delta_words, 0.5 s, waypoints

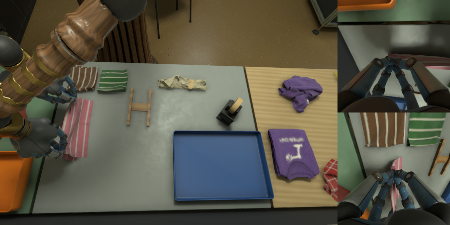R -365 703 341, 23 97 -1, 69 -17 -71, 0, tips 0 -10 180, 11 0 181, 1 10 181, -11 -2 180. L -367 703 126, 10 99 -11, -70 15 70, 4, tips 0 12 180, 10 3 180, 1 -12 180, -10 -4 179. Base. Camera 800, 6 93 37, 100 -7 0

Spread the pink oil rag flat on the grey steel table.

R right 38 up 20 tipleft 7 close 1t500527481i461499471m498461469r537502471 L right 39 up 22 near 2 tipaway 3 tipleft 3 close 4t500474482i463497472m499537472r535504474
